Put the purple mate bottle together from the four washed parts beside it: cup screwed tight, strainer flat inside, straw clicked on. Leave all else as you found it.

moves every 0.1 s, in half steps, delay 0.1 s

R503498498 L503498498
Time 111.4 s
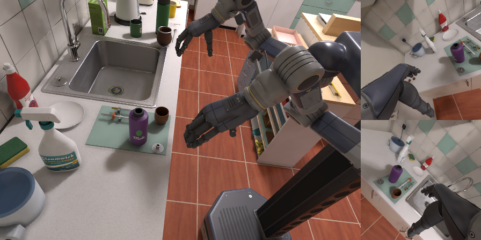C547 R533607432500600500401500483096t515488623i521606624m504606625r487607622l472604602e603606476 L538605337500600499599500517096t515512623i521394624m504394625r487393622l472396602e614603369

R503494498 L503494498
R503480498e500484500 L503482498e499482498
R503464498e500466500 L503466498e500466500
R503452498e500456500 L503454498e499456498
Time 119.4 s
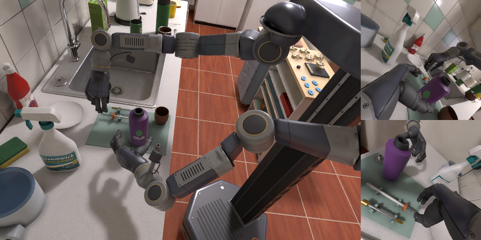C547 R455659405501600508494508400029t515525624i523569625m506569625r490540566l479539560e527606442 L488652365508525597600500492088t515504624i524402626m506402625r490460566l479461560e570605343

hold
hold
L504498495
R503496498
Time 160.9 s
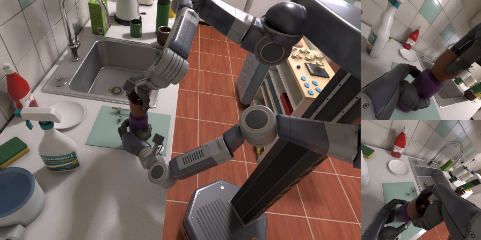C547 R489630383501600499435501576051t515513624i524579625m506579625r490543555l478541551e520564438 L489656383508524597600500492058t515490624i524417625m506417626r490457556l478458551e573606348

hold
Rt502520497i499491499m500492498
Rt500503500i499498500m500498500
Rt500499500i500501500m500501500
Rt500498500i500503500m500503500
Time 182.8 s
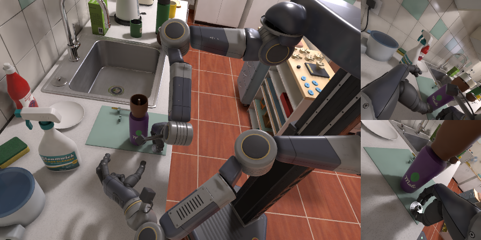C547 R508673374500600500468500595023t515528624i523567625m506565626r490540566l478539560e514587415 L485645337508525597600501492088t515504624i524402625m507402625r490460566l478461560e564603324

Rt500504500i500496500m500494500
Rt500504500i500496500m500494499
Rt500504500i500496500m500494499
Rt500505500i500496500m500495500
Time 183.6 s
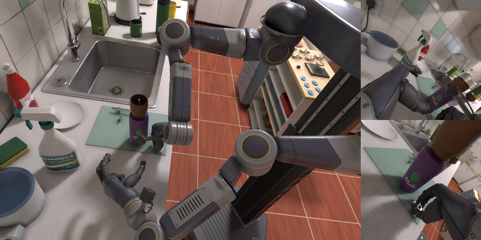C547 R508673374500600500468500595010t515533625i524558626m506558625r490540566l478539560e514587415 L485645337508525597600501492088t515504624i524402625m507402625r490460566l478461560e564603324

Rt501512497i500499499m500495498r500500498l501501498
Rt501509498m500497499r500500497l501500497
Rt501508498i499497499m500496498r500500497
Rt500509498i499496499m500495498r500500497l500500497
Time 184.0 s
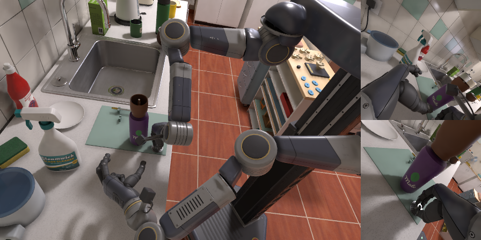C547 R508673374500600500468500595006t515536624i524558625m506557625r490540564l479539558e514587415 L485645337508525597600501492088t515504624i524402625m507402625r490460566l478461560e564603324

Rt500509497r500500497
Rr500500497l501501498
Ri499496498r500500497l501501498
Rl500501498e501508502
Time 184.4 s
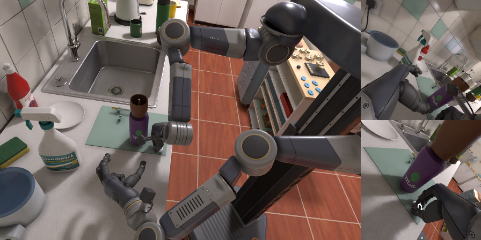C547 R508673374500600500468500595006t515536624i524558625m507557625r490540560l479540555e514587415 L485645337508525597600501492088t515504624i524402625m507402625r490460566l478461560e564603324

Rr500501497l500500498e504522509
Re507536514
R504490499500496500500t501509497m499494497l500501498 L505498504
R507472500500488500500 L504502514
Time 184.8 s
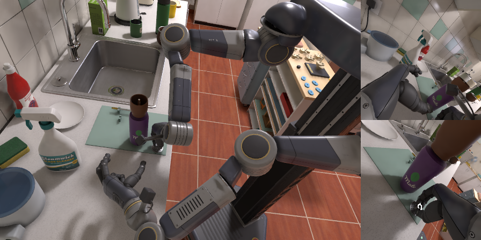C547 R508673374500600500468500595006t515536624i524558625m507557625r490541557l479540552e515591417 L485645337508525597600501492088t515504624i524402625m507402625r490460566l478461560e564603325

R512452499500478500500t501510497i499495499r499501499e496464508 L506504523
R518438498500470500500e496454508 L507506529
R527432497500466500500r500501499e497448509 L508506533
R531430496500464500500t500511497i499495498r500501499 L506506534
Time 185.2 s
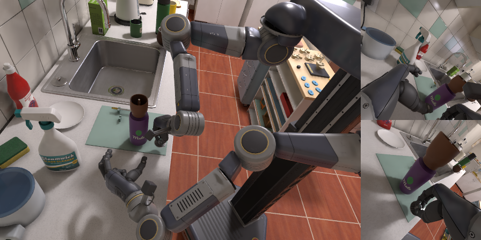C547 R511662374500600500451500587006t516536624i524558625m506556625r490542556l478541551e514585419 L485646342508525597600501492088t515504624i524402625m507402625r490460566l478461560e565604328

R531428496500462500500e502438506 L506508534
R531430496500462500500t500512496i499494498m500493497e504420502 L508508533
R531430496500464500500t501513496e509426506 L506506534
R529430497500464500500e512442514 L505506533e505498518
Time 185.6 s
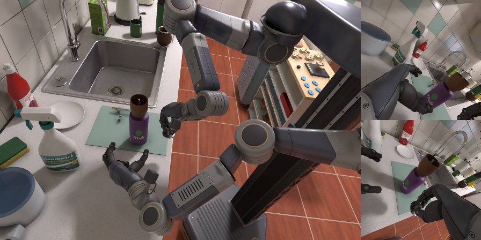C547 R517646373500600500428500569005t515536624i524557625m506556625r490543556l478541551e514570421 L486648350508525597600501492088t515504624i524402625m507402625r490460566l478461560e567604333

R528434498500464500500e514450522 L505506533e507496517
R523438499500464500500e516460528 L506506534e506500516
R517442501500464500500e513486542 L508508533e506502516
R510446501500464500500e511514553 L505506533
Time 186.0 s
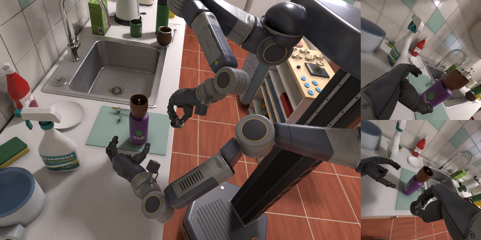C547 R522632373500600500412500547005t516537624i524557625m506556625r490543556l478541551e517559426 L487650358508525597600501492088t515504624i524402625m507402625r490460566l478461560e568604338

R504452502500464500500e512532557 L505506533
R495458503500462500500e518532560 L507508532
R489462505500462500500e525528565 L507506529
R484466508501464502500e530520567 L506506527
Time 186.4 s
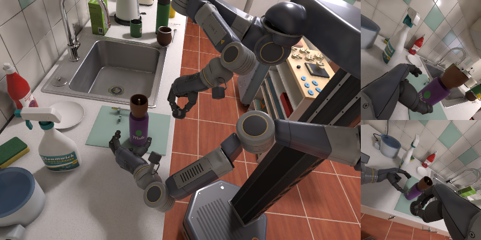C547 R521621374500600500401500516005t516537624i524557625m506556625r490543556l478541551e522564442 L487652366508524597600501492088t515504624i524402625m507402625r490460566l478461560e570605342

R478474510501464502500 L506506527
R469480511500462500500 L506504527
R460486512500462500500 L505504526
R452492515500464500500 L505506526
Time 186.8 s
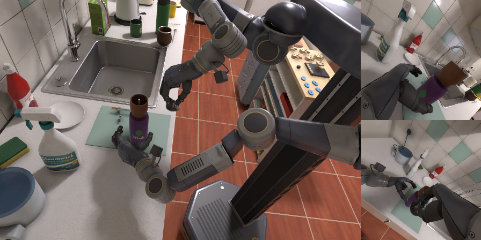C547 R515616376500600500400500492005t516537624i524557625m506556625r490543556l478541551e529567454 L488653371508525597600501492088t515504624i524402625m507402625r490460566l478461560e571605344

R446496517500464500500 L505506526
R442498517500462500500e546530547 L505506526
R440500518498462501500e541528535 L507504524
R440500518499462503500 L506504523
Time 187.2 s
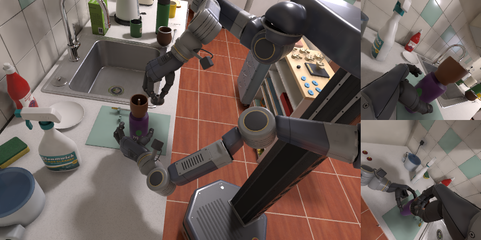C547 R502616380500600500407500464005t516537624i524557625m506556625r490543556l478541551e539573466 L488655377508525597600501492088t515504624i524402625m507402625r490460566l478461560e572606346

R446500517499466503500 L506504523
R454500514501472502500 L504504521
R468500509501478502500 L504502514
hold
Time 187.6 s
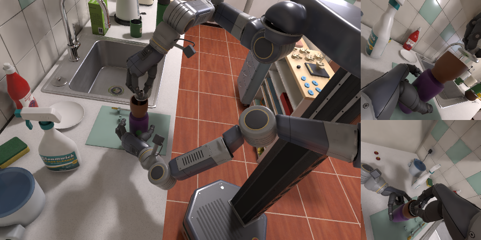C547 R490616384500600500418500443005t516537624i524557625m506556625r490543556l478541551e543579469 L488656382508525597600501492088t515504624i524402625m507402625r490460566l478461560e573606348

hold
hold
R504498499
hold
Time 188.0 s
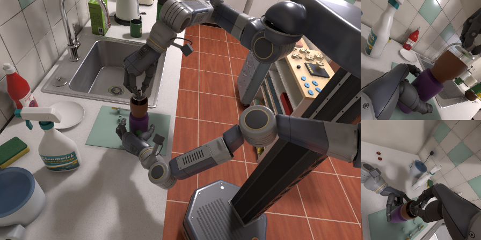C547 R489616384499600500419499441005t516537624i524557625m506556625r490543556l478541551e544580470 L489656383508525597600501492088t515504624i524402625m507402625r490460566l478461560e574606348

Lt500495500i500505500m500504500
Lt500493500i500507500m500506500
Lt500493500i500507500m500506500
Lt500493500i500507500m500505500
Lt500493500i500507500m500505500
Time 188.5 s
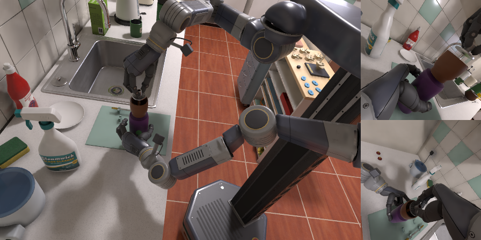C547 R489616384499600500419499441005t516537624i524557625m506556625r490543556l478541551e544580470 L488656383508525597600501492075t515498624i524409625m507408625r490460566l478461560e574606348

Lt500494500i500506500m500505500
Lt500499500i500506500m500505500
Li500501500m500505500
Lm500505500
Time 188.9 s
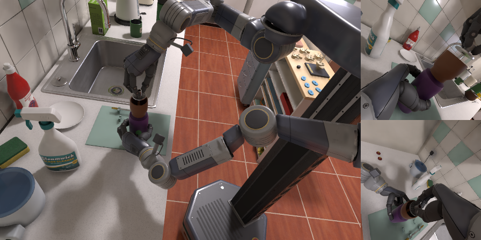C547 R489616384499600500419499441005t516537624i524557625m506556625r490543556l478541551e544580470 L489656383508525597600501492064t515494624i524415625m507414625r490460566l478461560e574606348

Lt500498500i500501500m499500500
Lt500487500i499506500m500504500r500500499l501500499
Lt501475498i499512499m500510498r500500497l501500497
Lt502467495i499516499m500515497
Lr500500497l501500497
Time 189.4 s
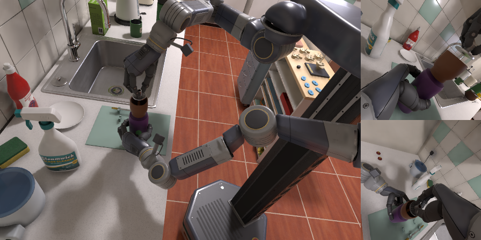C547 R489616384499600500419499441005t516537624i524557625m506556625r490543556l478541551e544580470 L489656383508525597600501492061t515492624i524416625m507416625r490460564l479461558e574606348

Lt502468494i499517498m499516497r500500497
Lr500500497l500500498
Lr500500497l500500498
Rt500512496i498493497
R502508496 Lr500499497l500499498
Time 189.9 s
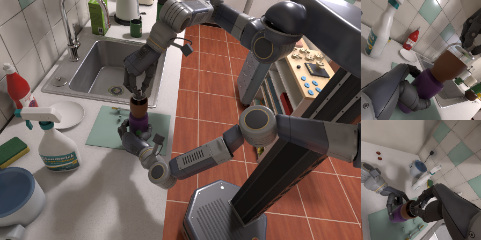C547 R489616384499600500419499441005t516537624i524557625m506556625r490543556l478541551e544580470 L489656383508525597600501492060t515492624i524417625m506417625r491460559l479461554e574606348

R503516493
R504520495
R505518497 Lr499499499l500499498
R503516498
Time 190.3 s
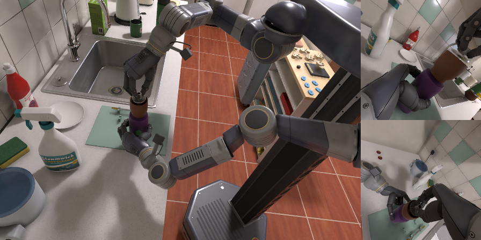C547 R489620383499600500419499441005t515536624i523557625m506556625r490543556l478541551e543582469 L489656383508525597600501492060t515492624i524417625m506417625r491459557l479460553e574606348

R503516498
R504516499e503506501 Lr500498499l500499500
R503512501e501502502
hold
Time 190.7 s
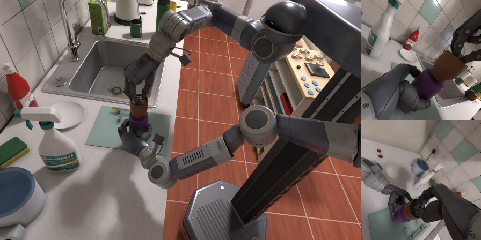C547 R489624383499600500419499441005t515536624i523557625m506556625r490543556l478541551e544584469 L489656383508525597600501492060t515492624i524417625m506417625r490458556l478459551e574606348

hold
hold
hold
Rt501510496i499495498m499494497
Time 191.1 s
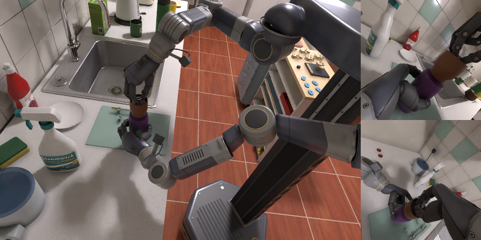C547 R489624383499600500419499441005t515536624i523557625m506556625r490543556l478541551e544584470 L488656383508525597600501492060t515492624i524417625m506417625r490457556l478458551e574607349

Rt500504499i500498499m500498499
Rt500499500i500501500m500501500
Rt500498500i500502500m500502500
Rt500497500i500503500m500503500
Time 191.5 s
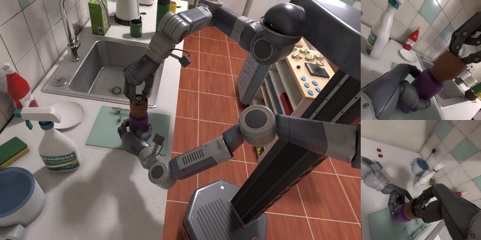C547 R489624383499600500419499441009t515534624i524559625m506558625r490543556l478541551e544584470 L488656383508525597600501492060t515492624i524417625m506417625r490457556l478458551e574607349

Rt500497500i500503500m500504500
Rr500500501
Rm500503500r500498503l500498502
Rt500499500
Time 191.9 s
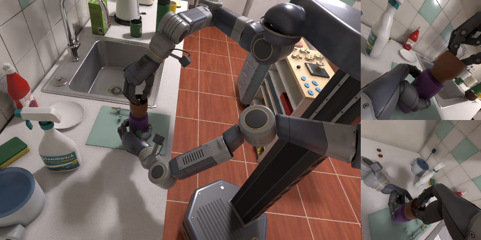C547 R489624383499600500419499441014t515532624i524561625m506561625r490542556l478541551e544584470 L488656383508525597600501492060t515491624i524417625m506417625r490457556l478458551e574607349

Rr500500502
Rt500498500m500502501r500500501l501500501
Rr500500501
Rm501503501r500500501
R503498498500498500500l500500501
R503488498500490500500
R503474501500482500500m500503501
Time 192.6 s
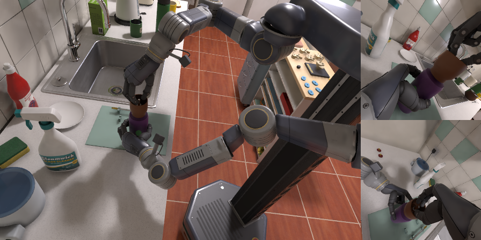C547 R489624383499600500419499441015t515532624i524562625m507562625r490541560l479540554e544584470 L489656383508525597600501492060t515491624i524417625m506417625r490457556l478458551e574607349

R499458510500476500500m499500500r500500502l500500502
R494448523500470500500
R484458544500470500500t500501500i500501500r500500503e517494511
R475478563500472500500m500499500l500500502e521510513
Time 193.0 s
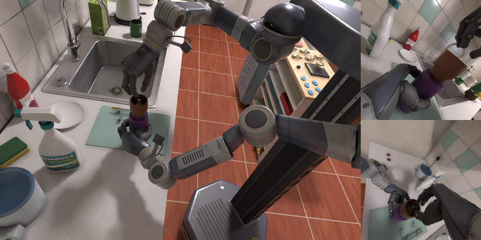C547 R488616386499600500431499427017t515530624i524562625m506564626r490541561l478539556e545583471 L489656383508525597600501492060t515491624i524417625m506417625r490457556l478458551e574607349

R474520566502472499500r500500502e517536508
R478560558502468499500r500500502e508554497
R479580548502466499500l501500502e506554494
R482588541503468501500r500500502e503550491
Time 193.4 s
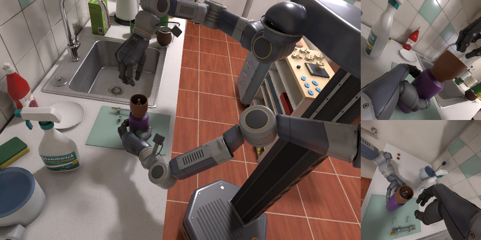C547 R482620399500600500449500414016t515531624i524563625m506563625r490541564l478539558e549589472 L489656383508525597600501492060t515491624i524417625m506417625r490457556l478458551e574606348

R484590537503468501500r500499501e497546485
R486590536503468501500r500499501e492542481
R486590536503468501500e488536479
R486588536503470501500e483532475
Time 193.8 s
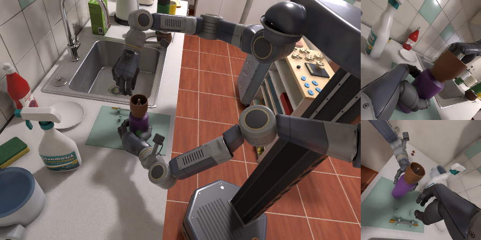C547 R478640408501600501472501404016t515531624i524563625m506563625r490540566l479539559e549599469 L489656383508525597600501492060t515492624i524417625m506417625r490457556l478458551e574606349

R490576531503474501500e482524476
R492560524501478502500e481518479
R496534512500486500500
R501508504
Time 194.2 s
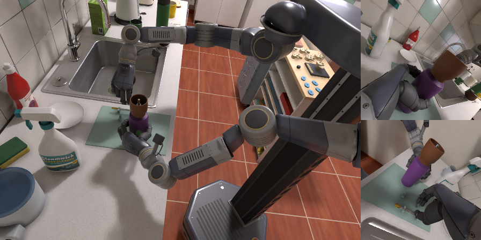C547 R475658415500600502492502400016t515531624i524563625m506563625r490540566l479539559e546605465 L489656383508525597600501492060t515492624i524417625m506417625r490457556l478458551e574606349

hold
hold
hold
hold
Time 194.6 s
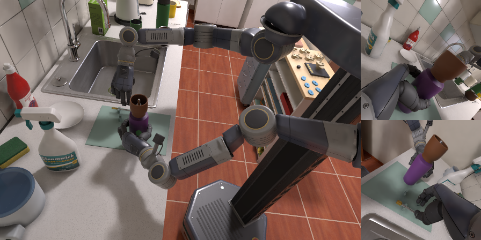C547 R474659416501600502494502400016t515531624i524563625m506563625r490540566l479539559e545605464 L489656383508525597600501492060t515492624i524417625m506417625r490457556l478458551e574606349

R502518499501500502500t500495500i500505501m500505500
R502538499
R502552499m500503500
R503554501i500501500
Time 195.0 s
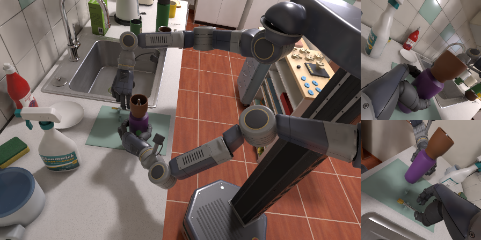C547 R474665416500600503494503400025t515527624i524567626m506567625r490540566l479539559e545607463 L489656383508525597600501492060t515492624i524417625m506417625r490457556l478458551e574606349

R503540501e501514490
R504522499e499504496
hold
R502500499
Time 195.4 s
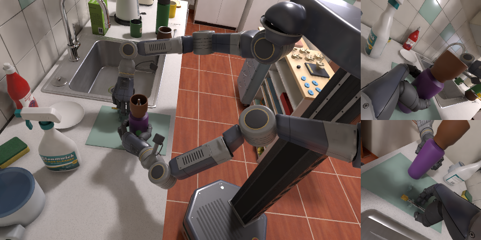C547 R474673416500600503494503400026t515527624i524567626m506567625r490540566l479539559e545611461 L489656383508525597600501492060t515492624i524417625m506417625r490457556l478458551e574606349

R502498499
hold
Rt500504500i500495500m500495500
Rt500505500i500494500
Ri500494500m500494500
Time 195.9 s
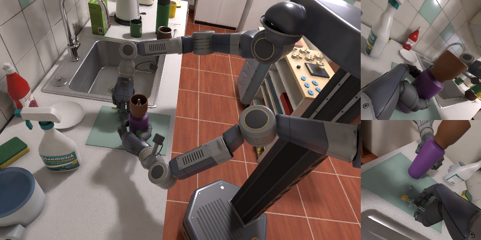C547 R474673416500600503494503400021t515528624i524565626m506564626r490540566l479539559e545611461 L489656383508525597600501492060t515492624i524417625m506417625r490457556l478458551e574606349

Rt500504500i500494500m500494500
Rt500504500i500494500m500494500
Ri500493499m500494499
Rt500504500i500493499m500494499
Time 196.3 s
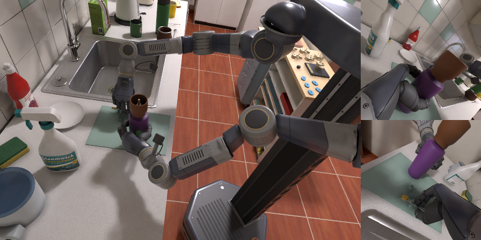C547 R474673416500600503494503400010t515533624i524558626m506558626r490540566l479539559e545611461 L489656383508525597600501492060t515492624i524417625m506417625r490457556l478458551e574606349

Rt500504500i500499499m500499499
Rt500504500m500501500
Rt500503499i499496499m500497499
Rt501508497i498492498m500493497r500500498l500500499
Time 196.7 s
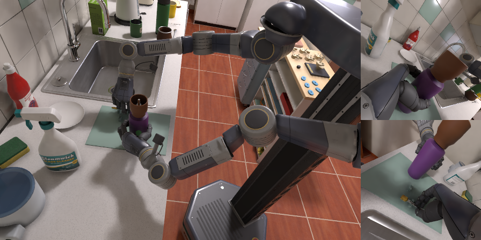C547 R474673416500600503494503400005t515536625i524556625m506556625r490540566l479539559e545611461 L489656383508525597600501492060t515492624i524417625m506417625r490457556l478458551e574606349

Rt501513495i498489497m499490496r500500497l500500497
Rt501514495r500500497
Rr500500497l501501497
Rr500500497
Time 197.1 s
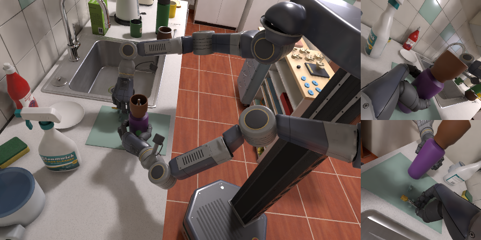C547 R474673416500600503494503400002t515537624i525554626m506554625r490540563l479539557e545611461 L488656383508524597600501492060t515492624i524417625m506417625r490457556l478458551e574606349

Rr500500497l501501498
Rr500500497l500500498
R503494501
R503480501501500502500r500501497l500500498
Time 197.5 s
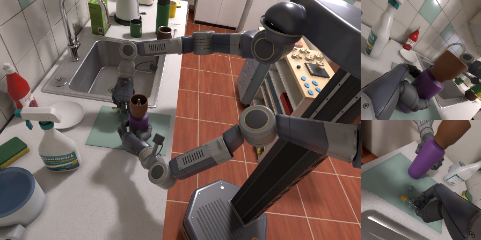C547 R474673416500600502494502400002t515537624i525554626m506554625r490540560l479541554e545611461 L489656383508525597600501492060t515492624i524417625m506417625r490457556l478458551e574606349

R503460501501502504500
R508440494503504515500
R512430489505504526500m500493497r499501499l500501499e536482536
R516428487507504532500
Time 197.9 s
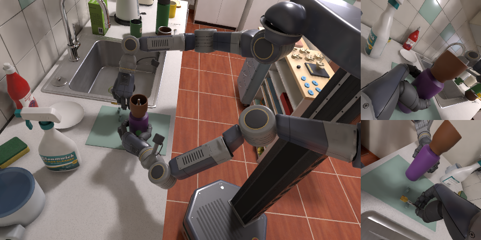C547 R474665416495600504492503400002t515537624i525553626m506554625r491541557l479540552e548609464 L488656383508525597600501492060t515492624i524417625m506417625r490457556l478458551e574606349

R516432484508506533500
R516436484508506533500m499493496r500502499
R516438484509504535500
R518440483509506535500e538492520
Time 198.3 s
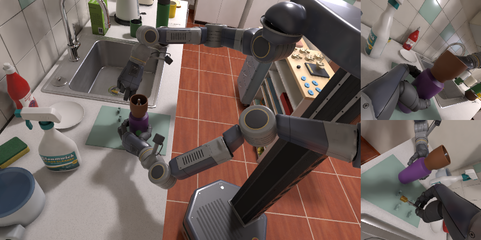C547 R476650413471595510487507401002t515537624i525553626m506554625r490542556l478541551e558607471 L489656383508525597600501492060t515492624i524417625m506417625r490457556l478458551e574606348

R520442484508506533500e536492517
R520444484506504534500e533496514 Lt501467495i498517498m501515497
R519446482507506536500
R522446483509506535500
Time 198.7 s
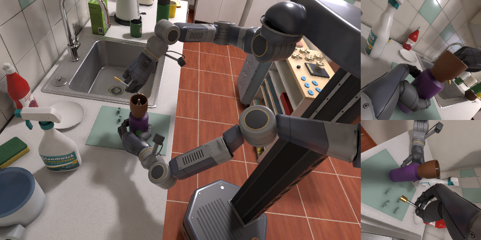C547 R479637410447583517481508402002t515537624i525553626m506554625r490543556l478541551e566605475 L489656383508524597600501492060t515492624i524417625m507417625r490457556l478458551e574606348

R522448483508506533500
R523450480508506533500
R522452478509506535500
R520454477509506535500
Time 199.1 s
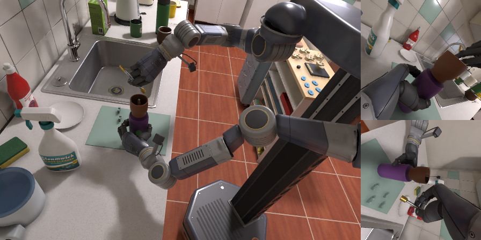C547 R482625407429565525474508404002t515537624i525553626m506554625r490543556l478541551e572608476 L489656383508525597600500492060t515492624i524417625m507417625r490457556l478458551e574606349

R522456476509504535500
R521458474509504535500
R520462472509506535500
R518466466509506535500
